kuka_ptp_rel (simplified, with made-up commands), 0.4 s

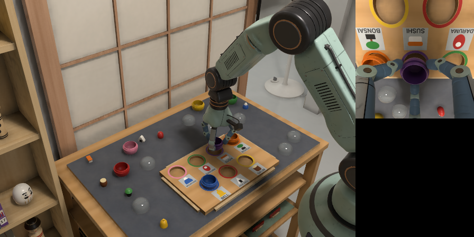R joints 85 30 111 18 39 -70, 11 -467 65, 0 0 -100, 87 -49 0, 46, tips 0 -31 146, 27 15 146, -27 16 146. Torso joints 160. Base. Camera 727 209 861, -51 -63 -58, -78 63 0

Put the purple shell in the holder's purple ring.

PTP_REL {A1 -0.43, A2 2.13, A3 0.24, A4 1.00, A5 -2.32, A6 -0.82}
GRIP(31.6)
